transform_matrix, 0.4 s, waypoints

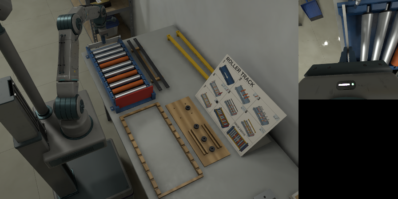R 385 550 868, 0 0 -100, 2 -100 0, 5. Base. Camera 110 -785 1967, 25 56 -79, 91 -41 0
matrix: 1.000 0.023 -0.001 0.385 0.023 -1.000 0.005 0.550 -0.001 -0.005 -1.000 0.868; gripper: 0.005
base: 0.000 0.000 0.000

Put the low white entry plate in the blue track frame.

matrix: 1.000 0.019 0.003 0.384 0.019 -1.000 0.003 0.550 0.003 -0.003 -1.000 0.857; gripper: 0.000
base: 0.000 0.000 -0.001
